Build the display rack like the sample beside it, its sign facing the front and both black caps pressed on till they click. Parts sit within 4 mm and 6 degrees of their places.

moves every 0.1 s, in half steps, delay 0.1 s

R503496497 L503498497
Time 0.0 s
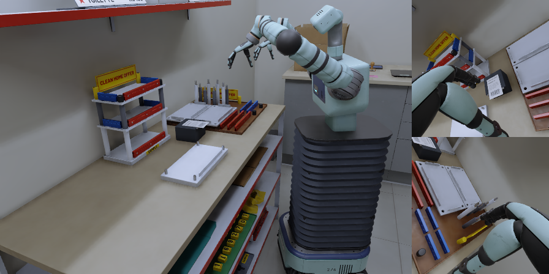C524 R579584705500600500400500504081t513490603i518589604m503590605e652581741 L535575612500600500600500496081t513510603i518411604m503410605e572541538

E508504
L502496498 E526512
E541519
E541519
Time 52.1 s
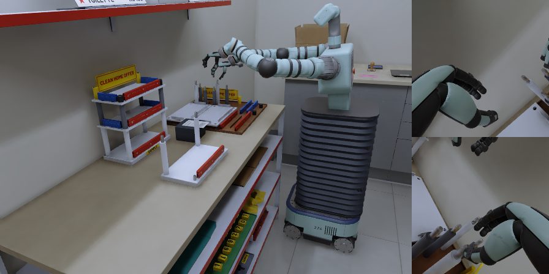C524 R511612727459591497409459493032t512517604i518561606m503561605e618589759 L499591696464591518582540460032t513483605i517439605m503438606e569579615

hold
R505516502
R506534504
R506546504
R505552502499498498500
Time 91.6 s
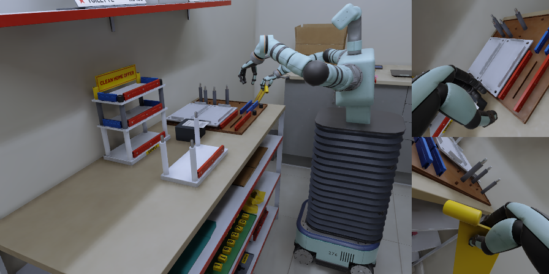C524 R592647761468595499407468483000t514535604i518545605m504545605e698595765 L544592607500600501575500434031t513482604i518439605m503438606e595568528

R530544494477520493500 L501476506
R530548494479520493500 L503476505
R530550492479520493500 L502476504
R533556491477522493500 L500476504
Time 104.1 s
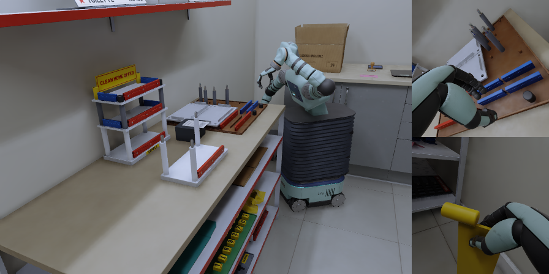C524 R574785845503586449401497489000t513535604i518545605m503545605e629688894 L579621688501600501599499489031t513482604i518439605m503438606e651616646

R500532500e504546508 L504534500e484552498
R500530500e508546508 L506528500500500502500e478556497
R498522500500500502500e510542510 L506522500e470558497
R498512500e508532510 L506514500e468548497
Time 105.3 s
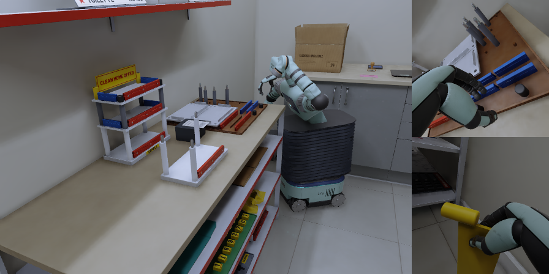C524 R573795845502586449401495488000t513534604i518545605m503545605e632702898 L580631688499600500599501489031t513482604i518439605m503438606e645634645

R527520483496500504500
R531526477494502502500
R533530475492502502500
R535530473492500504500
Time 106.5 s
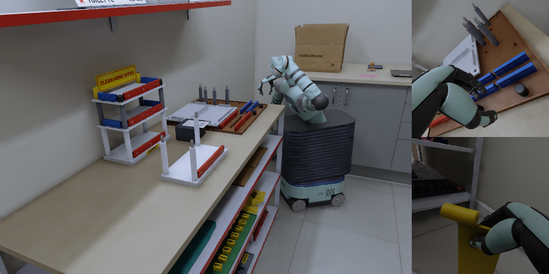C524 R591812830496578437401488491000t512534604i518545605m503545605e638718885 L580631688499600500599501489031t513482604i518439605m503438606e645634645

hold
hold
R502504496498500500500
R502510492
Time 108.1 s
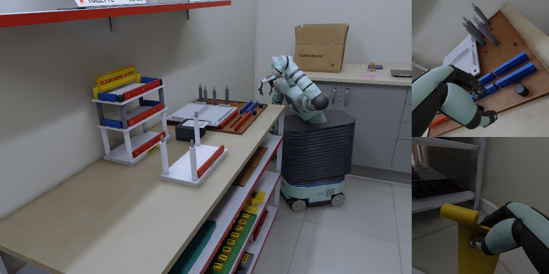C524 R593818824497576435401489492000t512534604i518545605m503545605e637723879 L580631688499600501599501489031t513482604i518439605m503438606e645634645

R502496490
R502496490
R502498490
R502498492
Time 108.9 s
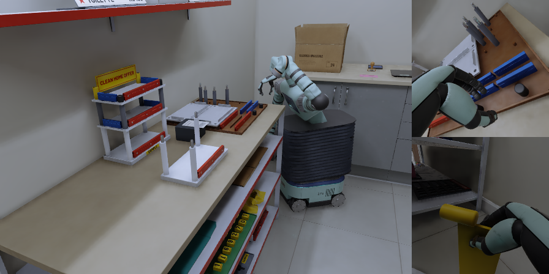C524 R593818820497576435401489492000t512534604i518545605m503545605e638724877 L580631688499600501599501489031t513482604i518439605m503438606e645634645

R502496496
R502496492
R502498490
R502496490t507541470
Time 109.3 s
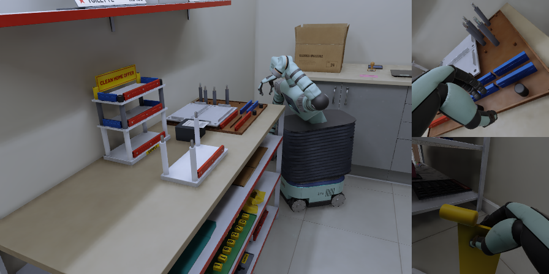C524 R594818819497576435401489491000t512534604i518545605m503545605e638724877 L580631688499600501599501489031t513482604i518439605m503438606e645634645

R502496490
R502496490
R502496490
R502496490
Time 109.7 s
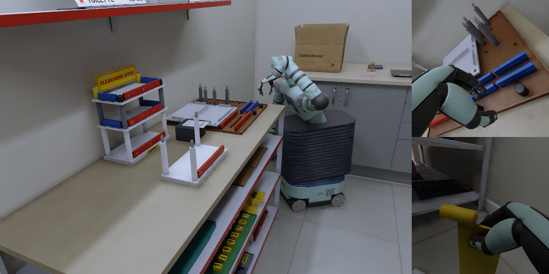C524 R594818817497576435401489492000t513534604i518545605m503544605e639725876 L580631688499600501599501489031t513482604i518439605m503438606e645634645

R502496490
R502496490
hold
hold
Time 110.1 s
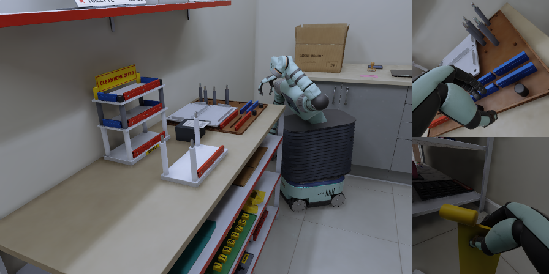C524 R594818814497576435401489492000t513534604i518545605m503544605e640725875 L580631688499600501599501489031t513482604i518439605m503438606e645634645

hold
hold
R500496502498500500500
R500496504496500500500
R500494504496500500500
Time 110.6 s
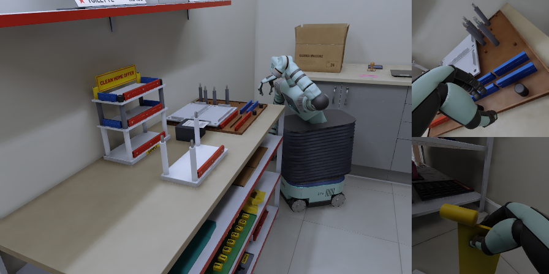C524 R594818815497575434401489492000t513534604i518545605m503544605e640725875 L580631688499600501599501489031t513482604i518439605m503438606e645634645

R500494506496500500500
R500494506496500500500
R500496504496500500500
R500496506496500500500
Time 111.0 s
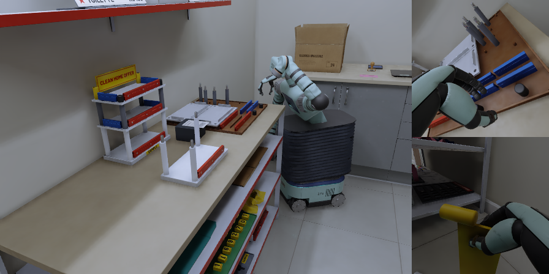C524 R594817816497573432401489492000t513534604i518545605m503544605e638725875 L580631688499600501599501489031t513482604i518439605m503438606e645634645

R500494506496500500500
R500494504494500500500
R500496504
R500496504496500498500
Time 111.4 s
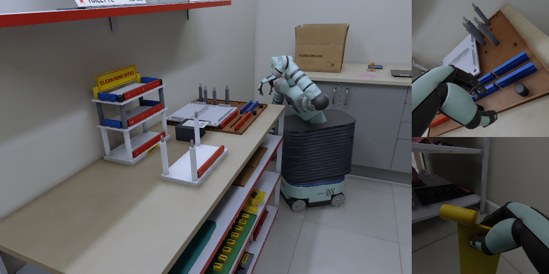C524 R594817817497571430401489492000t513534604i518545605m503544604e637725876 L580631688499600501599501489031t513482604i518439605m503438606e645634645

R500494506496500498500
R500494506496500500500i497466473m501481487
R500494506496500500500
R500494504496500500500
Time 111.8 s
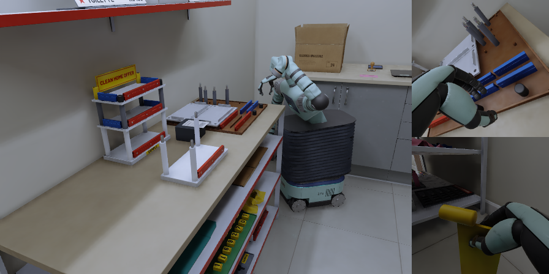C524 R594817818498569428401490493000t513534604i518544605m504544604e635724876 L580631688499600501599501489031t513482604i518439605m503438606e645634645

R500494504496500500500
R500494504494500500500
R500494504
R500494506496500500500
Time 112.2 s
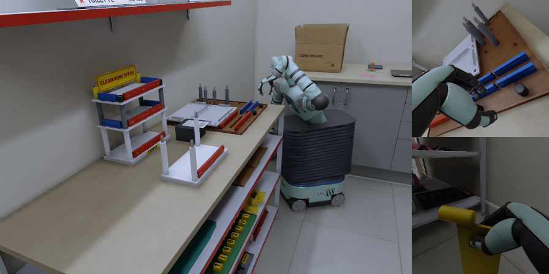C524 R594816819498567425401490493000t513534604i518544605m504544604e634724877 L580631688499600501599501489031t513482604i518439605m503438606e645634645

R500492506494500500500
R500488506492500500500
R502486508492500500500
R500484508492500498500
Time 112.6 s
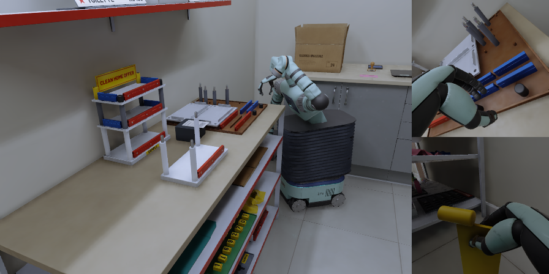C524 R593814820498563423401490494000t513534604i518544605m504544604e633724877 L580631688499600501599501489031t513482604i518439605m503438606e645634645

R500482508492500498500
R500482506492500500500
R500482508492500500500
R500480508490500500500
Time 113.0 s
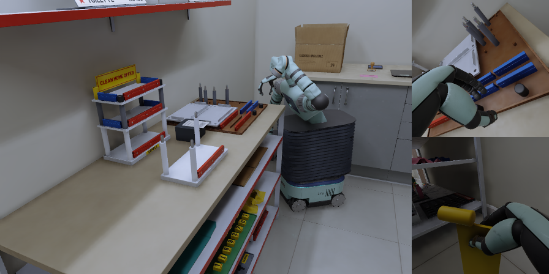C524 R593811821499559419401490494000t513534604i518544605m504544604e632722879 L580631688499600501599501489031t513482604i518439605m503438606e645634645

R500480506490500500500
R500480506492500500500m501482488
R500480508492500500500
R500480508490500500500
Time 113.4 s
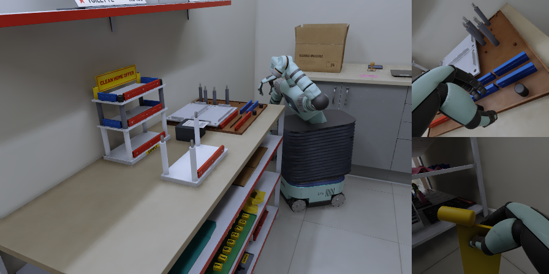C524 R593807823499554416401490495000t513534604i518544605m504544604e631720881 L580631688499600501599501489031t513482604i518439605m503438606e645634645

R500480506490500498500
R500480508492500498500
R500480508492500500500
R500480506490500500500
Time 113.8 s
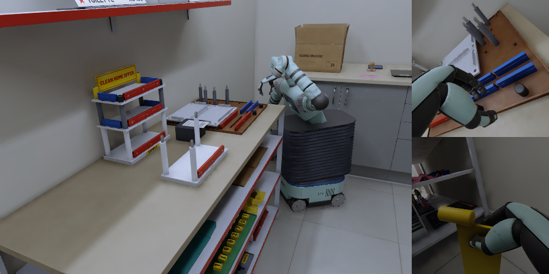C524 R593803824500549413400491495000t513534604i518544605m503544604e631718884 L580631688499600501599501489031t513482604i518439605m503438606e645634645

R500482508490500500500
R500482506492500500500
R500484504494500500500
hold
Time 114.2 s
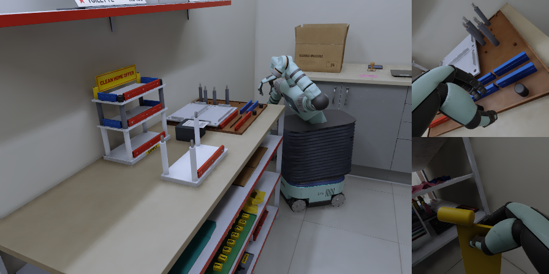C524 R593800826500544410400491496000t513534604i518544605m503544604e630717885 L580631688499600500599501489031t513482604i518439605m503438606e645634645

R502494502
R502496500498500500500
hold
hold
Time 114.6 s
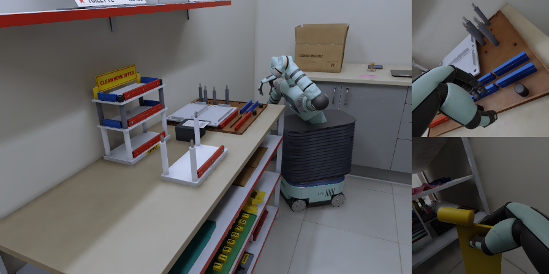C524 R593799826500543410400491496000t513534604i518544605m503544604e630716885 L580631688499600500599501489031t513482604i518439605m503438606e645634645

hold
hold
hold
hold
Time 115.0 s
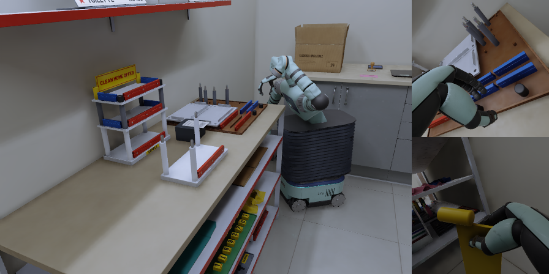C524 R593799826500543410400491496000t513534604i518544605m503544604e630717885 L580631688499600500599501489031t513482604i518439605m503438606e645634645

hold
hold
hold
hold
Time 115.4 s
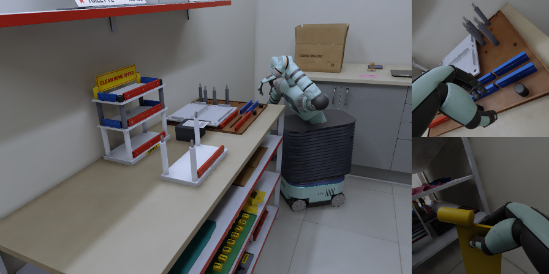C524 R593799826500543410400491496000t513534604i518544605m503544604e630717885 L580631688499600500599501489031t513482604i518439605m503438606e645634645

hold
hold
Rt506542469i497465472m502483489
hold
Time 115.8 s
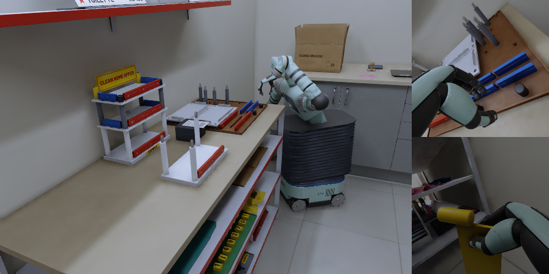C524 R593799826500543410400491496000t513534604i518544605m503544604e630717885 L580631688499600501599501489031t513482604i518439605m503438606e645634645

hold
hold
hold
R500494500 L502494500
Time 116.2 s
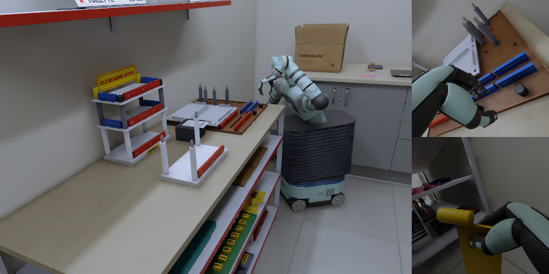C524 R593799826500543410400491496000t512534604i518544605m503544604e630717885 L580631688499600500599501489031t513482604i518439605m503438606e645634645

R498486500e498492498 L506486500e498492500
R496474500e504480494 L508474500e506476502
R498464502498500502500e510470488 L508462502500500502500e512460502
R500456500e512464486 L508454502e510452502
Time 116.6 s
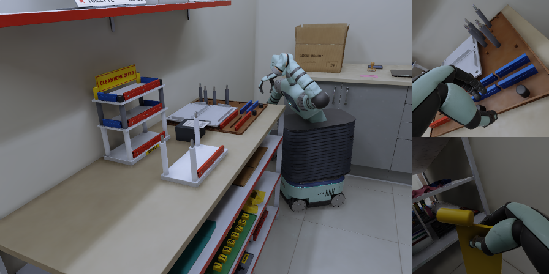C524 R592796826500543410400491496000t512534604i518544605m503544604e630714886 L581627688499600501599501489031t513482604i518439605m503438606e646631645

R500448498500500502500e514456490 L506448502e502450504
R498446500e512454492 L502446500e502450504
R500450500e510456490 L500450500500500502500e504450504
R502456500e508460486 L502456502e508452502
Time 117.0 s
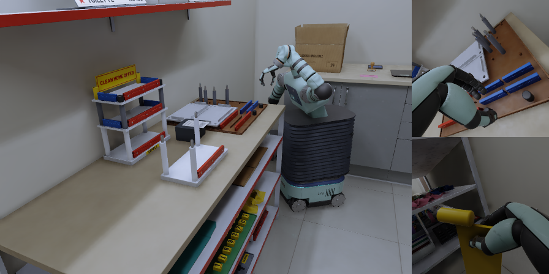C524 R591785826499543410401490496000t512534604i518544605m503544604e634704884 L582616688499600501599501489031t513482604i518439605m503438606e648620646

R502460502e507464480 L502462502e512452502
R500460500e506462480 L502460500e510452502
R500456500e508462482 L502456500e506452504
R502458500e508462480 L502460500e508454504
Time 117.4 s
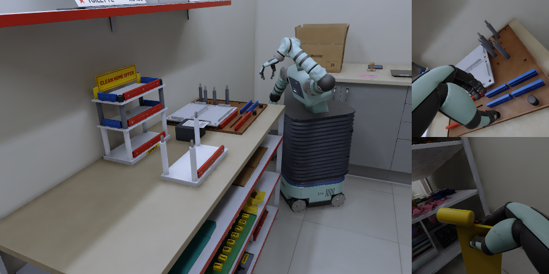C524 R591776826499543410401490496000t512534604i518544605m503544604e636695881 L582607688498600501599502489031t513482604i518439605m503438606e651609646

R502458500e506462480 L500460500e508452504
R502458498e506462482 L500458500e506454504
R502460500e504464480 L502462500e504456504
R502460500t507542469m502483490e504464478 L502462500e504458504
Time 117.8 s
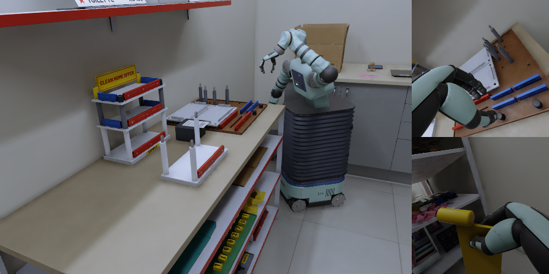C524 R592767826499543410401490496000t512534604i518544605m503544604e638687877 L582598688498600501599502489031t513482604i518439605m503438606e653598647

R502460500e504462478 L500460500500500500500e504456504
R502458500e506462480 L500460502e502456506
R502458502e506462482 L500460502e502456504
R504460502500500498500e506464478 L500462500e502458504
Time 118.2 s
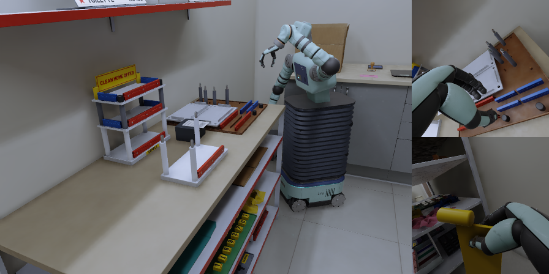C524 R592759826499543410401490496000t513534604i518544605m503544604e640678873 L581590688498600501599502489031t513482604i518439605m503438606e655588648

R504462500e504464472 L500462500500500500500e502458504
R504462500e503466466 L500464500500500498500e504456504
R504468500e499472448 L500472500e506460504
R504478500e495482442 L500480500e504470502
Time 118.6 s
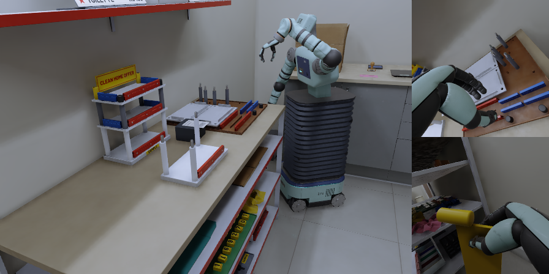C524 R592751826500543410401491496000t513534604i518544605m503544604e641670867 L581582688500600501599501489031t513482604i518439605m503438606e656578649

R504490498500500498500e495494462 L498490500e500486502
Re498502488 L498498500
hold
hold
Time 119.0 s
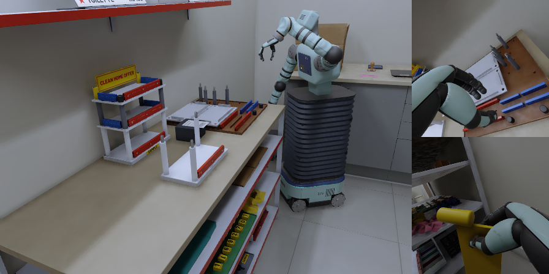C524 R593750826500543410400492496000t513534604i518544605m503544604e640668859 L580582687500600501599500489031t513482604i518439605m503438606e657574649

R500494502
hold
hold
hold
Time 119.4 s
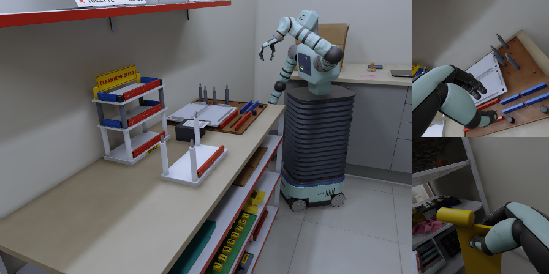C524 R593750826500543410400492496000t513534604i518544605m503544604e640668859 L580581688499600501599501489031t513482604i518439605m503438606e657574649

hold
hold
hold
hold
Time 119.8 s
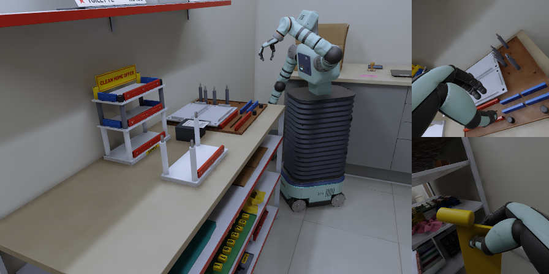C524 R593750826500543410400492496000t513534604i518544605m503544604e640668859 L580581688499600501599501489031t513482604i518439605m503438606e657574649

hold
R502494500498500500500
hold
hold
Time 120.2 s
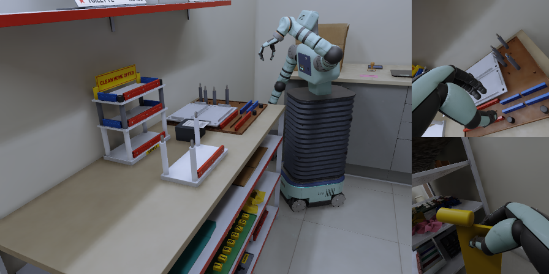C524 R593750826500543410400492496000t513534604i518544605m503544604e640668859 L580581687499600501599501489031t513482604i518439605m503438606e657574649

hold
hold
hold
hold
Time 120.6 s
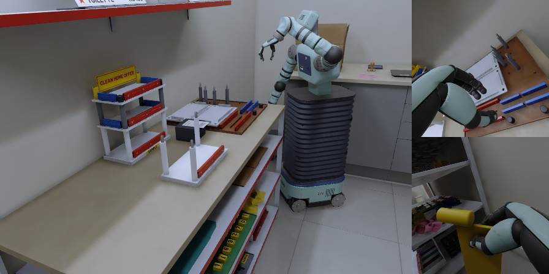C524 R593750826500543410400492496000t513534604i518544605m503544604e640668859 L580581688499600501599501489031t513482604i518439605m503438606e657574649

hold
hold
hold
Ri497465471m501484491
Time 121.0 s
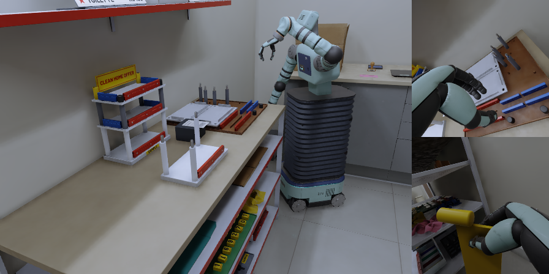C524 R593750826500543410400492496000t513534604i518544605m503544604e640668859 L580581688499600501599501489031t513482604i518439605m503438606e657574649

hold
hold
hold
hold
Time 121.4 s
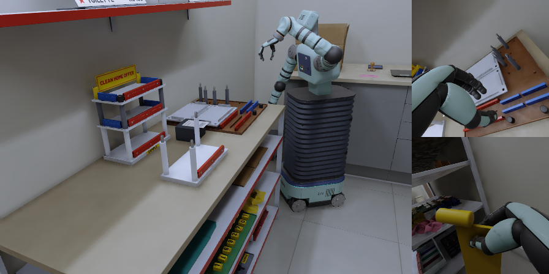C524 R593750826500543410400492496000t512534604i518544605m504545605e640668859 L580581688499600501599501489031t513482604i518439605m503438606e657574649

hold
hold
hold
hold
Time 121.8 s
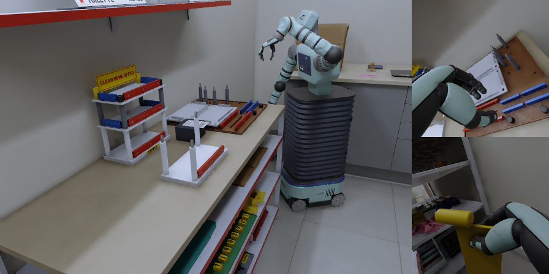C524 R593750826500543410400492496000t512534604i518544605m504545605e640668859 L580581688499600501599501489031t513482604i518439605m503438606e657574649

hold
hold
hold
hold
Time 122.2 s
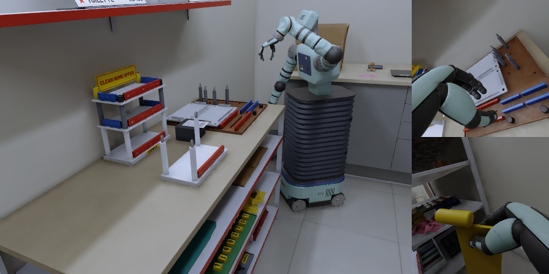C524 R593750826500543410400492496000t512534604i518544605m504545605e640668859 L580581688499600501599501489031t513482604i518439605m503438606e657574649

hold
hold
hold
hold
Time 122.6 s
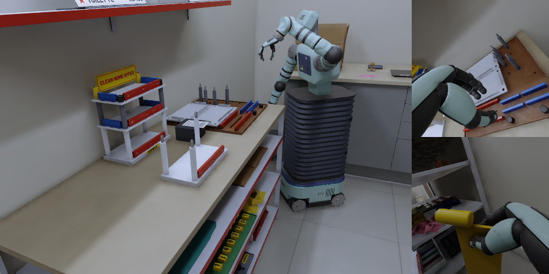C524 R593750826500543410400492496000t512534604i518544605m504545605e640668859 L580581688499600501599501489031t513482604i518439605m503438606e657574649

hold
R484480502498496500500
R466462503498490500500t508542469m500483490
R452446505500488500500
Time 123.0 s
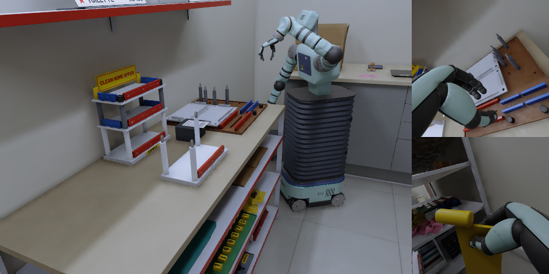C524 R590747826502543410401492494000t512534604i518544605m504545605e640667862 L580581687499600501599501489031t513482604i518439605m503438606e657574649

R442436507500486502500
R442428505498484502500
R446426503498486500500
R452422501498488500500
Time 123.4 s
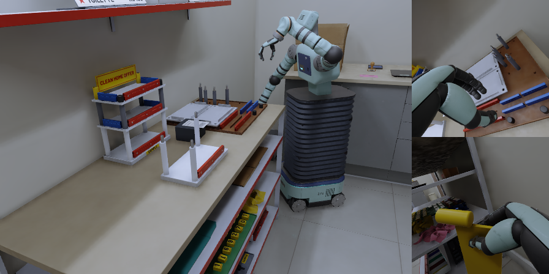C524 R578734827512543411402491483000t513534604i518544605m504545605e633658874 L580581688499600501599501489031t513482604i518439605m503438606e657574649

R458418497498490500500
R464416495498492500500
R472412494498494500500
R482410490
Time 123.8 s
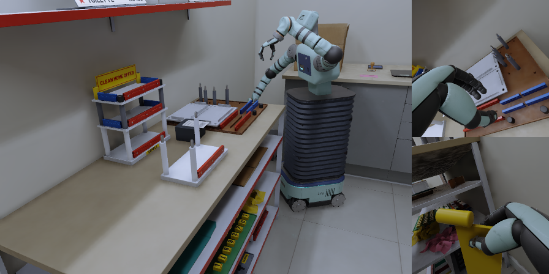C524 R569716826518543412403492476000t513534604i518544605m504545605e626646884 L580581688499600501599501489031t513482604i518439605m503438606e657574649

R488408488
R496408488
R504410486498502500500
R508410482498504500500
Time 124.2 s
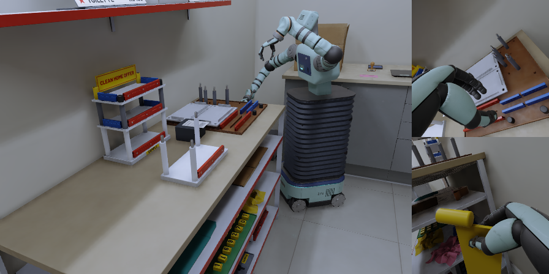C524 R566697824518543412403492476000t513534604i518544605m504545605e626633894 L580581688499600501599501489031t513482604i518439605m503438606e657574649

R510410482498504500500
R512410482498504500500
R512410482496504500500
R512410482496504500500
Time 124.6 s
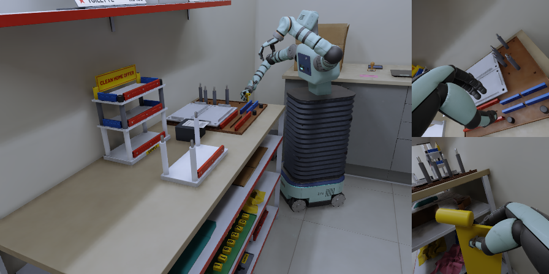C524 R568677820515544411402492479000t513534604i518544605m504545605e629621902 L580581688499600501599501489031t513482604i518439605m503438606e657574649

R510410482498504500500
R510410482498504500500
R512410482498504500500
R512410482498504500500
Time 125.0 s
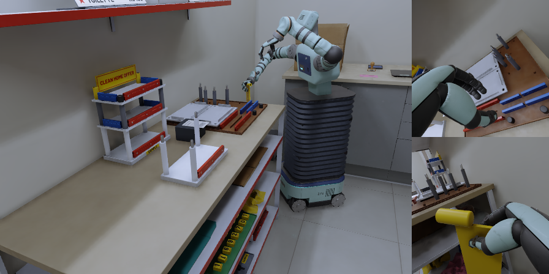C524 R570658816512543411402492483000t513534604i518544605m504545605e633611906 L580581688499600501599501489031t513482604i518439605m503438606e657574649

R512410482498504502500
R510410482496504502500
R512412484496504500500
R510412484498504500500
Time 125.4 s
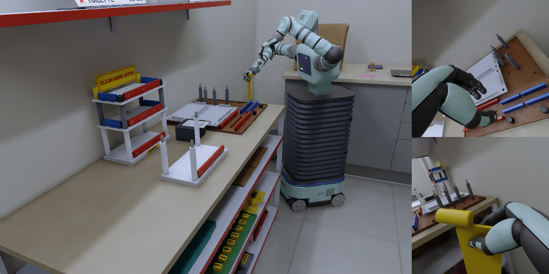C524 R572639812509543410401491486000t513534604i518544605m504545605e636602908 L580581688499600501599501489031t513482604i518439605m503438606e657574649

R508410482498504500500
R504410482498504500500
R500410482498504500500
R496410482
